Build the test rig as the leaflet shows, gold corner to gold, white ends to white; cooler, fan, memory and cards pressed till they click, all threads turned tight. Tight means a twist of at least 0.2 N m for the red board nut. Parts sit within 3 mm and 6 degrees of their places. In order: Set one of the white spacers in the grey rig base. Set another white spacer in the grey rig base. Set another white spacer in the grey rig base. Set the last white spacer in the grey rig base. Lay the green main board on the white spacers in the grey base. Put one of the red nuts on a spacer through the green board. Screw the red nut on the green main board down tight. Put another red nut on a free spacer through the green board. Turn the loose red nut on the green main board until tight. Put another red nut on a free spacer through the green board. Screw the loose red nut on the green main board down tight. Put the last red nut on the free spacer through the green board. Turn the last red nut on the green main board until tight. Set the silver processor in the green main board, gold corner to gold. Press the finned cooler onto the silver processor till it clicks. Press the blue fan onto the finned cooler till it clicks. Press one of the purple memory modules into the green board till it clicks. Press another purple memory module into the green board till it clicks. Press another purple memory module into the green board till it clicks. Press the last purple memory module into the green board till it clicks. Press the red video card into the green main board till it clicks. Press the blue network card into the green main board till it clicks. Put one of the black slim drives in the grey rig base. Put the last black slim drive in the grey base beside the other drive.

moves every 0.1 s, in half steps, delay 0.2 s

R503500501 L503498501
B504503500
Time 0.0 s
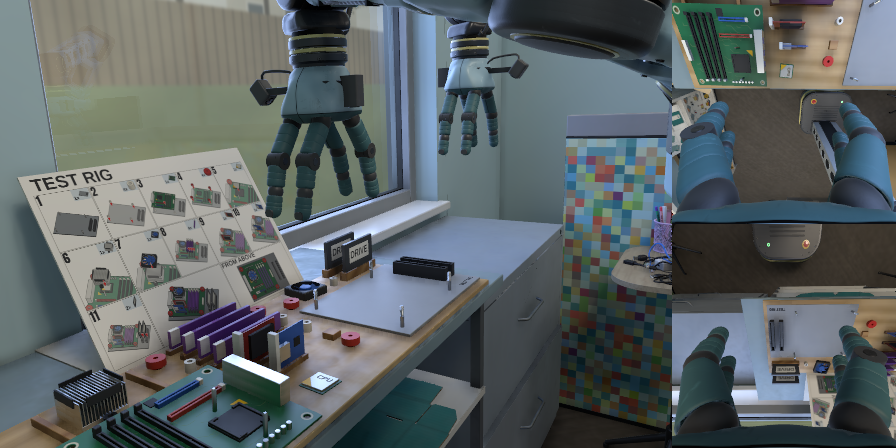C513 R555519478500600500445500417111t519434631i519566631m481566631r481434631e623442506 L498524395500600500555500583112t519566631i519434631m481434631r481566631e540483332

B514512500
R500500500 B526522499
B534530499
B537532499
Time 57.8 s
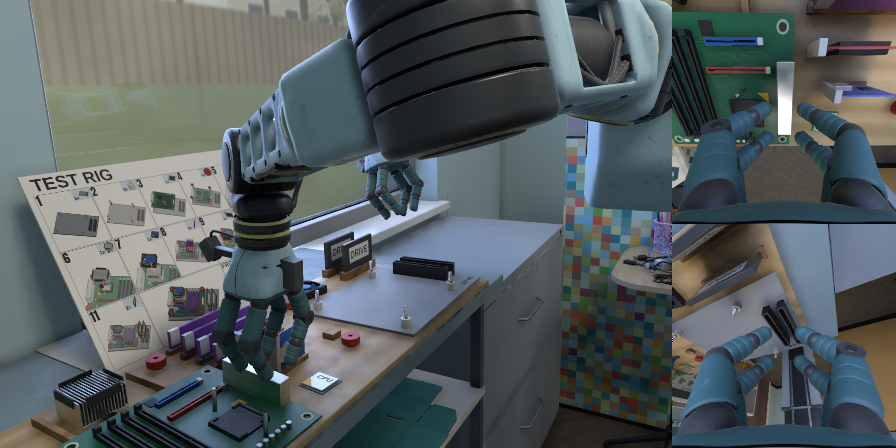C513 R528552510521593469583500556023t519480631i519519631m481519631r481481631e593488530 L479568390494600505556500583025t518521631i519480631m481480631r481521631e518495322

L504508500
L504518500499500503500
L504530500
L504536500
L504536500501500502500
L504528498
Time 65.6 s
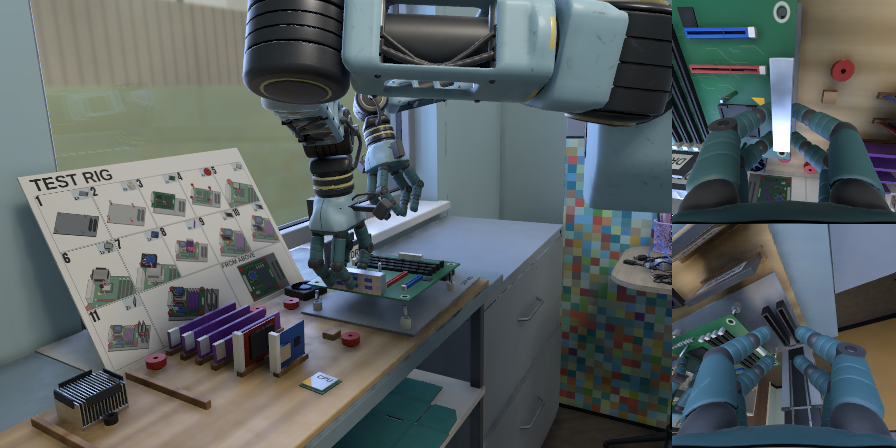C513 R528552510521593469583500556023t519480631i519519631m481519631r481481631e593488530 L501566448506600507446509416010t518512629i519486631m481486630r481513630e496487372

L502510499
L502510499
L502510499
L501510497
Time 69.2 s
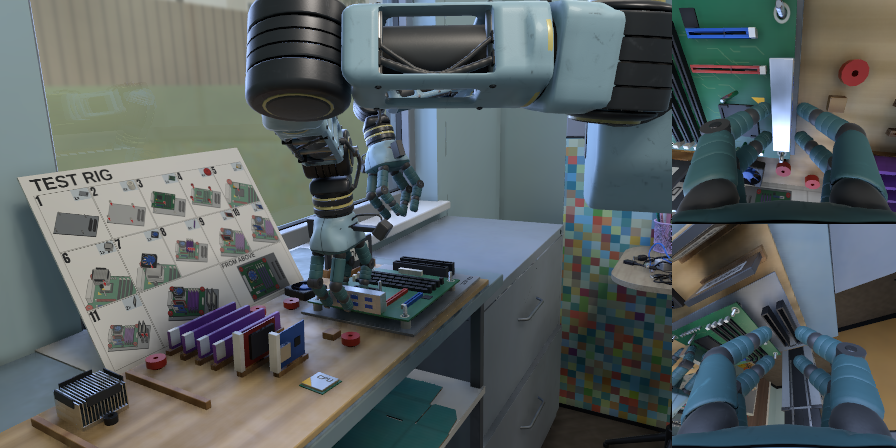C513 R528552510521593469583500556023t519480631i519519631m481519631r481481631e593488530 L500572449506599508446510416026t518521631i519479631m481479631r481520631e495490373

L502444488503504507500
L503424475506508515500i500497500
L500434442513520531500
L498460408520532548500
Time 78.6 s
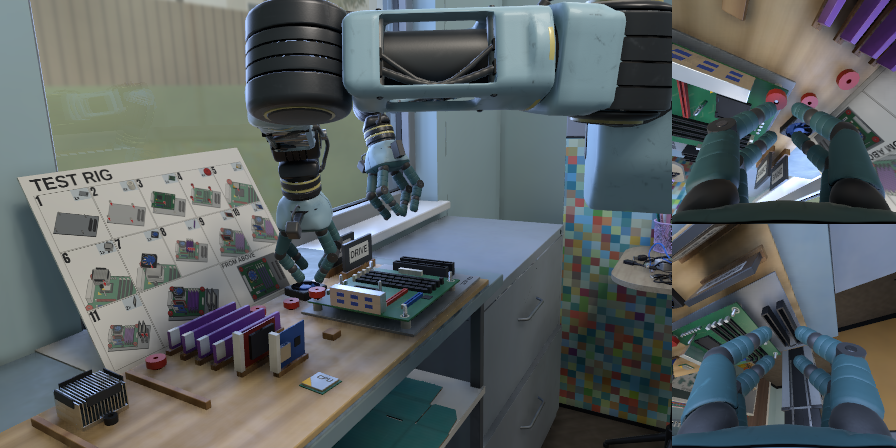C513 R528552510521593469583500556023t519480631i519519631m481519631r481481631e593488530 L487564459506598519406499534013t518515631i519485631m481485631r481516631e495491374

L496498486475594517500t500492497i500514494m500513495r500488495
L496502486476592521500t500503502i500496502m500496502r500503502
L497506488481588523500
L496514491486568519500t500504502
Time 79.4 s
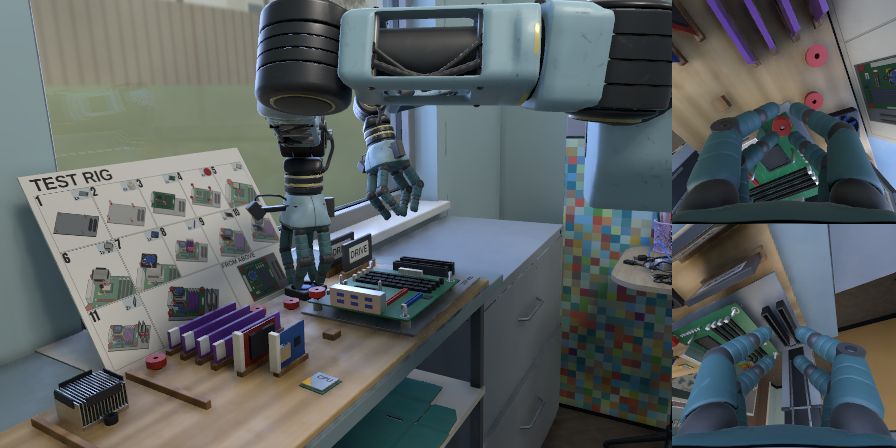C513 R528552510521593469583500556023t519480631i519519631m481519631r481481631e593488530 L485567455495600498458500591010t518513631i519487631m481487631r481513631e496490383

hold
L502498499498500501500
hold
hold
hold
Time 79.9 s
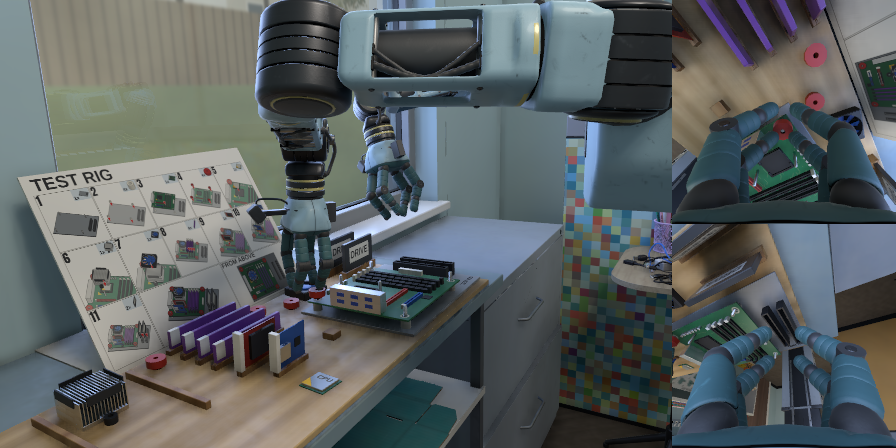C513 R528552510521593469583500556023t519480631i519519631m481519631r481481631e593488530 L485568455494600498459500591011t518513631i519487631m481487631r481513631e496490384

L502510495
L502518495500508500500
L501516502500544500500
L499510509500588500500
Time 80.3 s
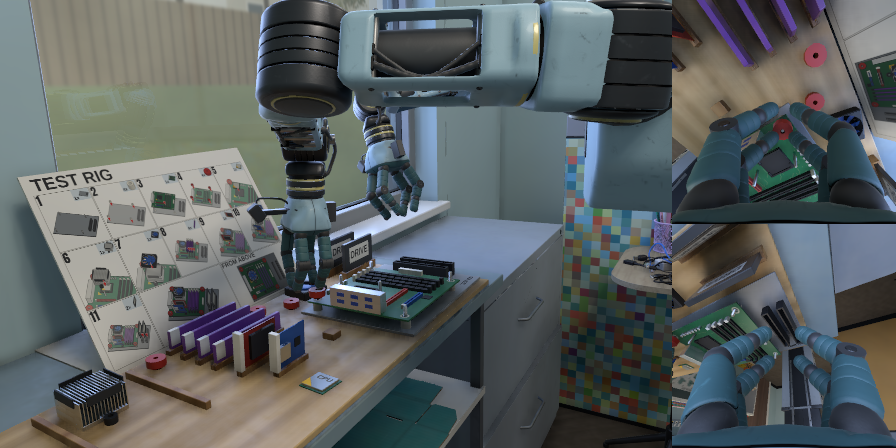C513 R528552510521593469583500556023t519480631i519519631m481519631r481481631e593488530 L485568455494600497460500591011t518513631i519487631m481487631r481513631e496490384

L500510515500620500500
L503510518500636500500
L508508518501642502500m500499501r500501501e500506506
L511508517501642502500e501502508
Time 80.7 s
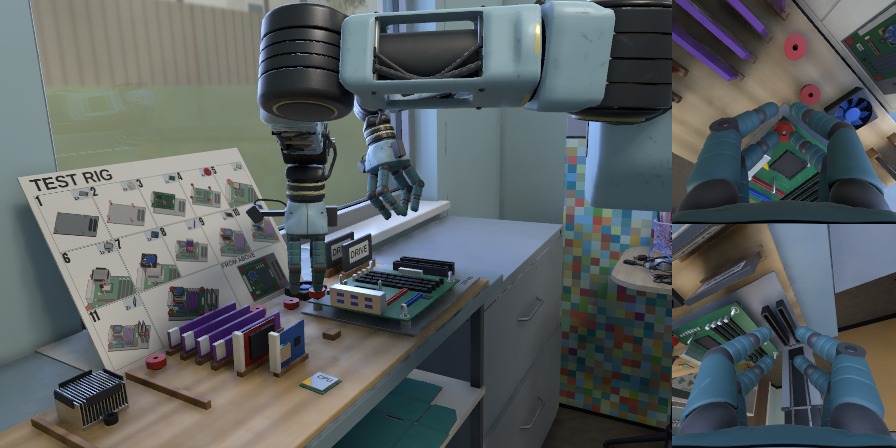C513 R529552510521593469583500556023t519480631i519519631m481519631r481481631e593488530 L485569457494600501506500600011t518513631i519487631m481487630r481513631e496492384

L514508514501642502500
L518508512500642500500r500502501
L518508508502644499500
L519508505502636499500
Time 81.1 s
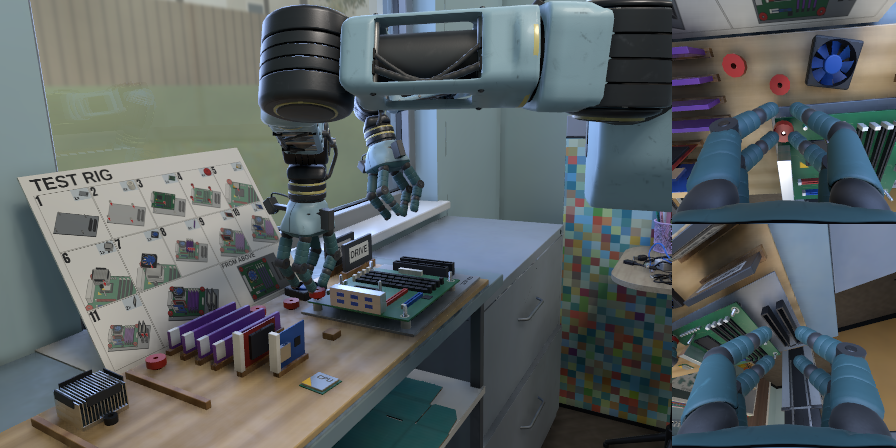C513 R529552510521593469583500556023t519480631i519519631m481519631r481481631e593488530 L486569460496600505576500565011t518513631i519487631m481487631r481512630e496492385

L516508502502598499500r500503502
L511508500502554499500m500499502
L504508500502522499500
Lr500504502
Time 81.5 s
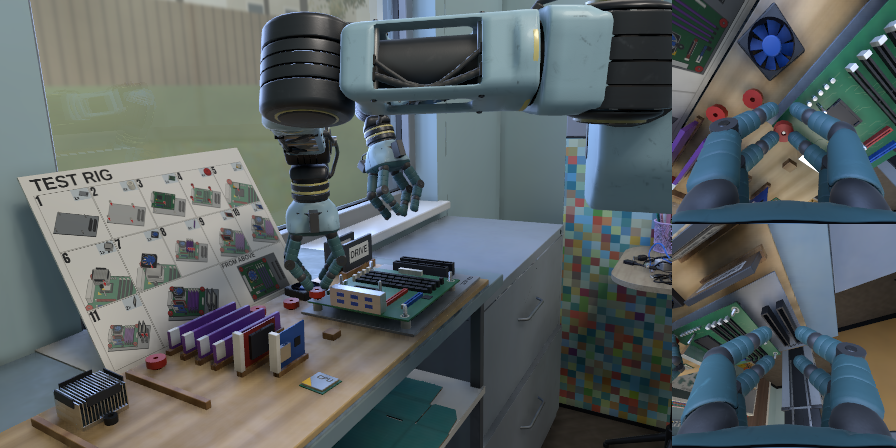C513 R529552510521593469583500556023t519480631i519519631m481519631r481481631e593488530 L489569461500600506600500503011t518513631i519487631m481487631r481512631e496493385

L502510499
Lm500498501r500504501
L502506499t500502500i500498500m500495501r500506501
L502500499r500507501
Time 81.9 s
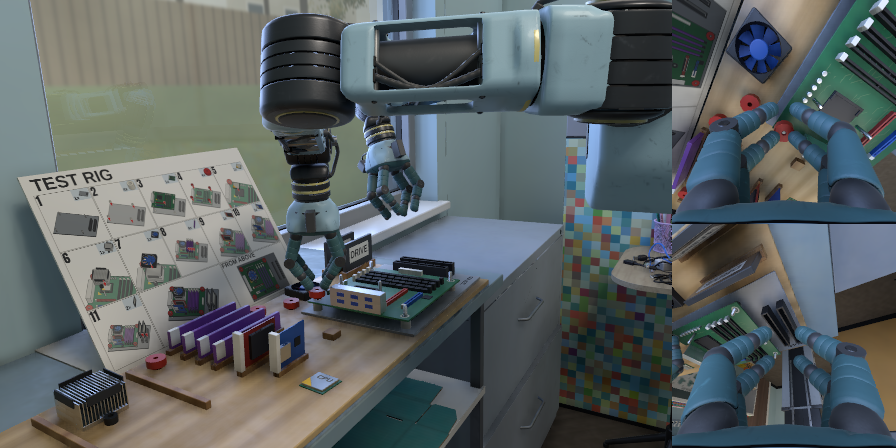C513 R529552510521593469583500556023t519480631i519519631m481519631r481481631e593488530 L489569461500600506600500497011t518513631i519487631m481488631r481513631e496493384

L499496498502476499500m500494501
L492494497502434499500m500494502
L487496495500394500500m500494502r500499500
L485496491500370500500m500499500r500497499e501492502
L486498488500362500500m500502499e501488508
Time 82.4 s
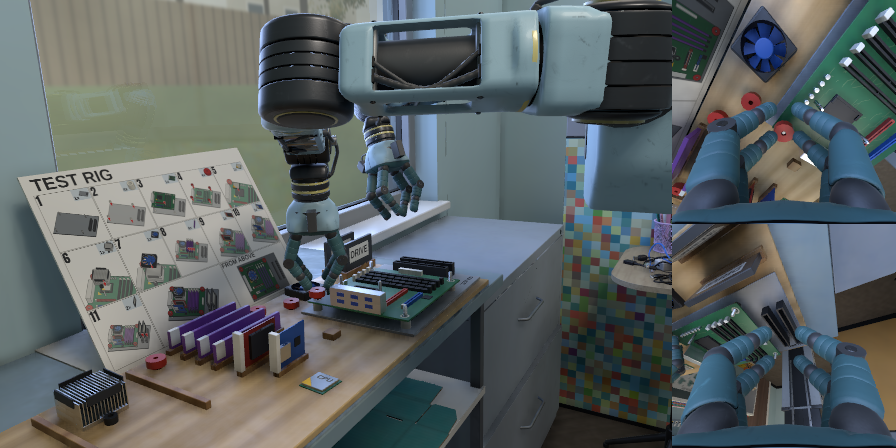C513 R528552510521593469583500556023t519480631i519519631m481519631r481481631e593488530 L488569461499600507598499517014t518515631i519485631m481483632r481519632e496493384

L488500486501360502500
L489500483501358502500t500497499i500505499m500507498r500494499
L492500480498358501500t500490496i500515494m500517493r500485494
L497498477500358500500t500495498i500508497m500508497r500493497
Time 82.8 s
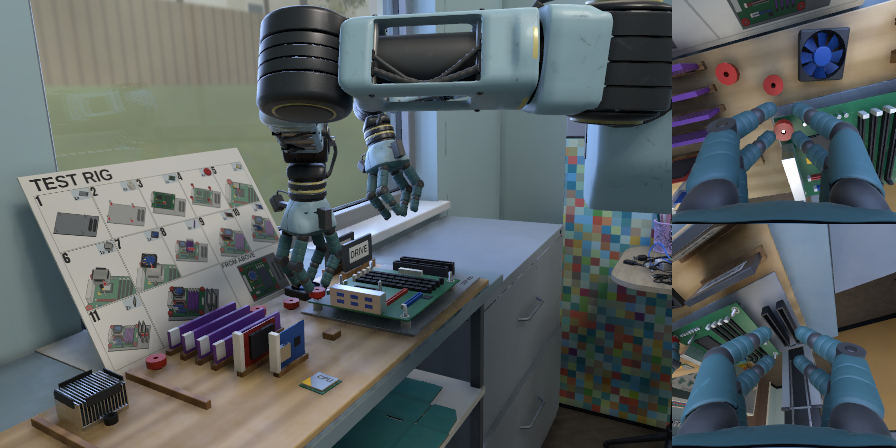C513 R528552510521593469583500556023t519480631i519519631m481519631r481481631e593488530 L485569459494600504549500587014t518515631i519485631m481484631r481516631e496491384

L502498478500358500500t500501501i500498501m500498501r500502501
L503502481500382500500r500506503
L504510488498426501500
L503512497498490501500
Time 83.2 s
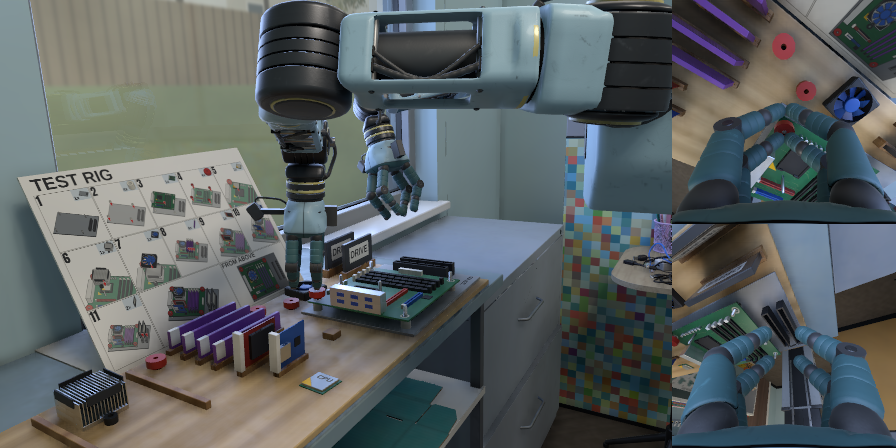C513 R528552510521593469583500556023t519480631i519519631m481519631r481481631e593488530 L485569456493600499481499598003t518511630i519491629m481491629r481510629e496490383

L500512506500556500500t500501500e501502508
L499512513500606500500r500503501
L501512519500632500500m500497501r500504502
L506512519498642501500
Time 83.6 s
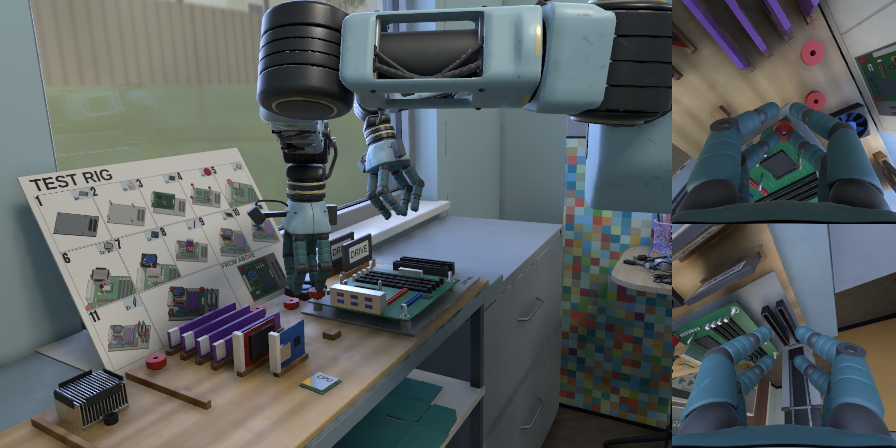C513 R529552510521593469583500556023t519480631i519519631m481519631r481481631e593488530 L485569456493600499478499598010t518513631i519487631m481488630r481511630e496490384

L510510518501646502500m500496502
L513510516501646502500r500505502
L518510512501646502500r500506503
L519510509501646502500m500496502
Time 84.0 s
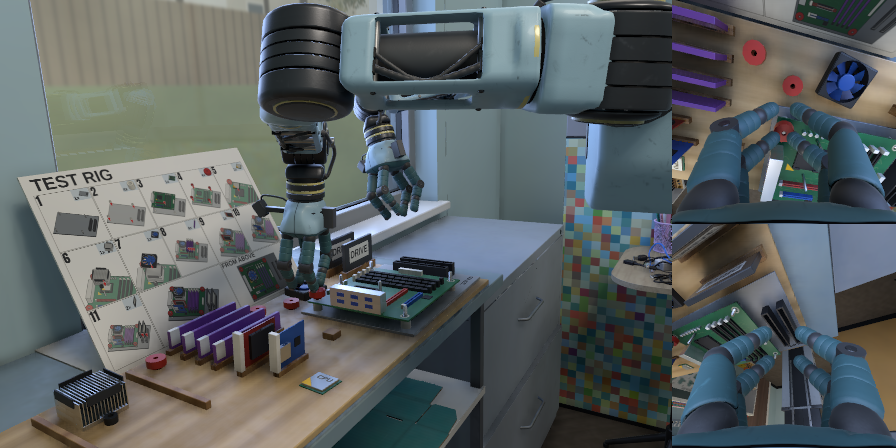C513 R529552510521593469583500556023t519480631i519519631m481519631r481481631e593488530 L486569460495600504562500578010t518514631i519487631m481488630r481511630e496492384

L522512506502646499500r500507503e501508502
L519512503502622499500
L513512501502578499500m500496502r500508503
Lm500495502r500509503
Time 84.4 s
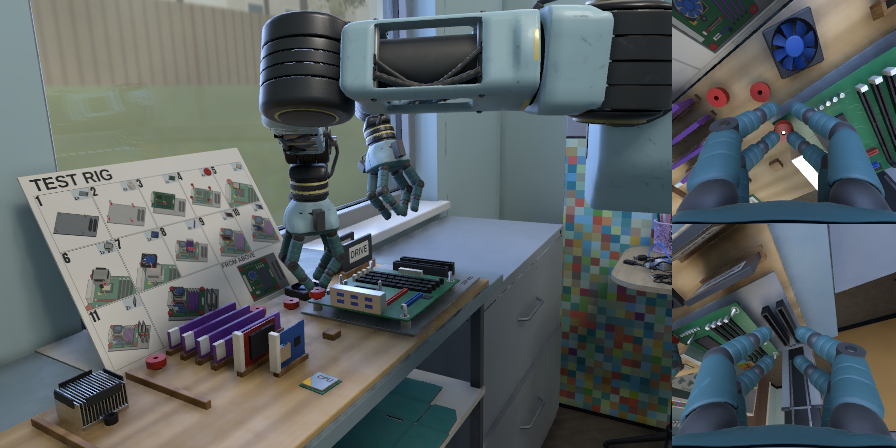C513 R529552510521593469583500556023t519480631i519519631m481519631r481481631e593488530 L488569461499600506598500519010t518514631i519487631m481487630r481511630e496492385

Lm500495503
L502512499502506499500r500510504
hold
Lm500494503r500511504
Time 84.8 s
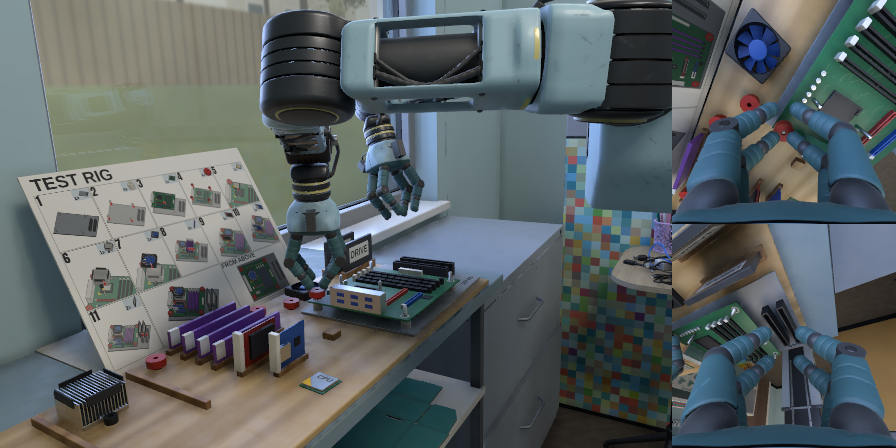C513 R529552510521593469583500556023t519480631i519519631m481519631r481481631e593488530 L489569461500600506600500495010t518514631i519487631m481488631r481511630e496492385

L504510498t500502500i500497500m500491502r500513503
L504504498r500514503
L502498499502494499500i500498500m500490502r500514503
L495496498502456499500m500490503r500500499
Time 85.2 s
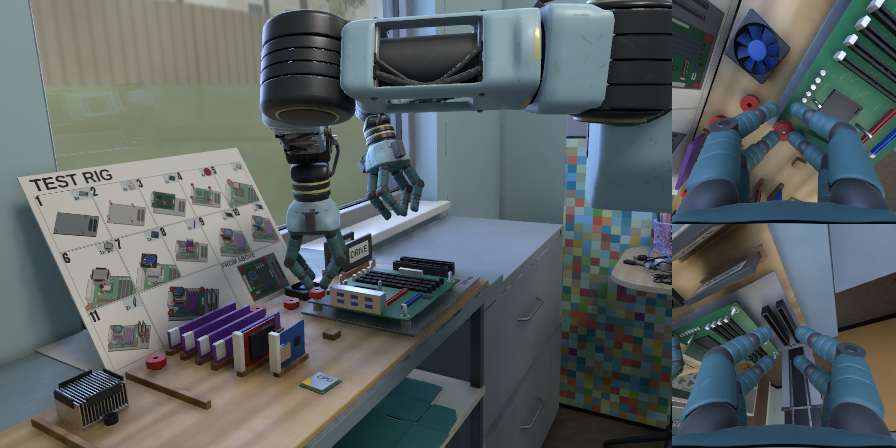C513 R529552510521593469583500556023t519480631i519519631m481519631r481481631e593488530 L490569461500600506600500495013t518515631i519485631m481487631r481519633e496492385

L488494496502412499500m500497501r500494498
L486496493500378500500m500503499r500492498
L485498489500364500500m500505498
L486498486500358500500m500505498
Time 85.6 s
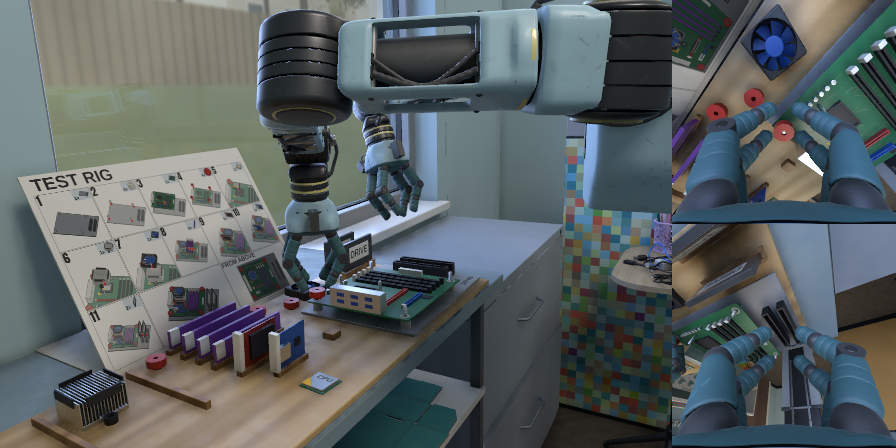C513 R528552510521593469583500556023t519480631i519519631m481519631r481481631e593488530 L488569461498600506594499533015t518516631i519485631m481479633r481519632e496492384

L487500484501358502500i500501500
L490500482498356501500t500492497i500512495m500514495r500488495e502492504
L495500478498356501500t500498500i500502500m500503500r500497500e502490504
L500500478498356501500t500490496i500516493m500516493r500483493e502492504
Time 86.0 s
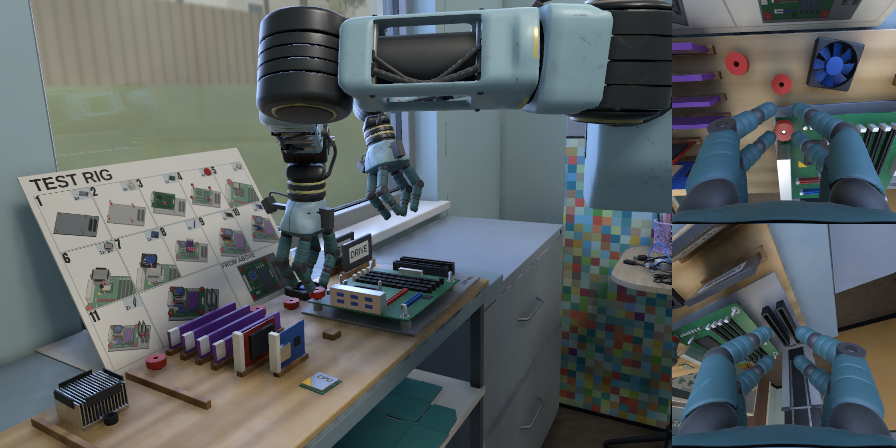C513 R528552510521593469583500556023t519480631i519519631m481519631r481481631e593488530 L485569458494600503541500591012t518514631i519487631m481485631r481515631e496491384

L504500479500364500500t500501501i500499501m500499501r500501501e501494502
L505506485500402500500t500503501i500495502m500496502r500504502
L503510492500454500500t500505502r500507503
L501510502500524500500
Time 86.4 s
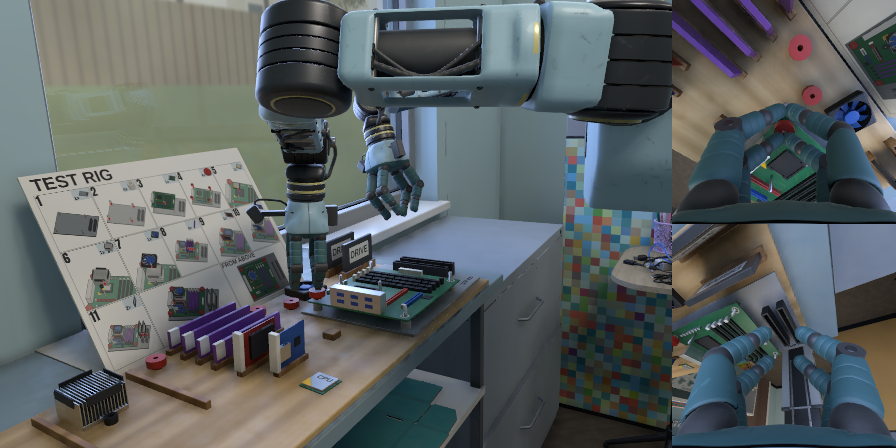C513 R528552510521593469583500556023t519480631i519519631m481519631r481481631e593488530 L485569455494600498468500595002t518511630i519492629m481491629r481509629e496490384

L498510512498584501500m500495502r500506502
L499510518499622503500m500494502r500506502
L501510519501640502500m500493502r500507502
L505510517501644502500m500492503r500508503
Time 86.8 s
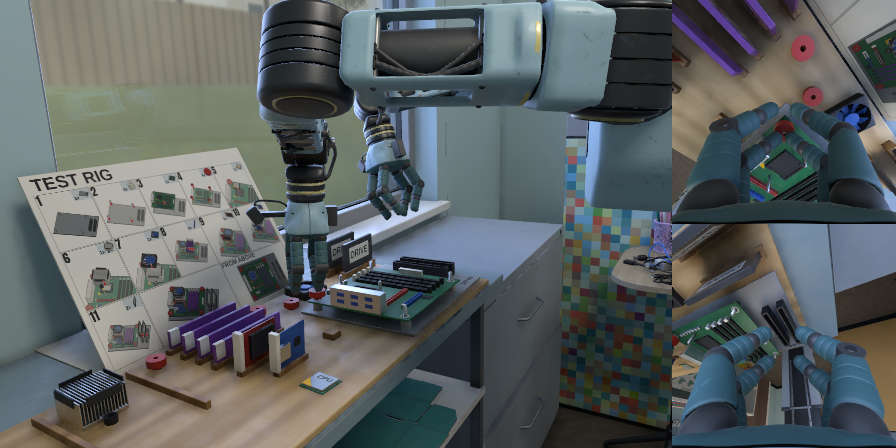C513 R529552510521593469583500556023t519480631i519519631m481519631r481481631e593488530 L485569457494600500496500600011t518514631i519487631m481490629r481509629e496490384

L510510518501646502500m500492503r500509503
Re499502498 L515510515501646502500m500491504r500510504e500508504
L518510512501646502500m500490504r500510504e500508506
L518510508502648499500m500490504r500511504e500510500
